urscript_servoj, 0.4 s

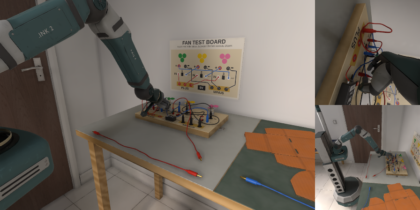R joints 15 54 94 -29 -62, 740 -202 50, 41 -66 -63, 87 50 5, 12, tips 18 27 107, 18 66 108, 6 43 74. Torso joints 596. Base. Camera -124 -415 364, 90 30 -31, 31 -95 -3
servoj([0.2578, 0.9431, 1.6364, -0.5126, -1.0745])
rq_move(223)
set_thumb([0.018, 0.027, 0.107])
set_index([0.018, 0.066, 0.108])
set_middle([0.006, 0.043, 0.074])
set_torso([0.596])
set_base([0.000, 0.000, 0.0000])

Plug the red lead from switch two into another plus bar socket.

servoj([0.2729, 0.7171, 1.8299, -0.4546, -0.9748])
rq_move(226)
set_thumb([0.018, 0.028, 0.107])
set_index([0.017, 0.066, 0.108])
set_base([0.000, 0.000, -0.0004])
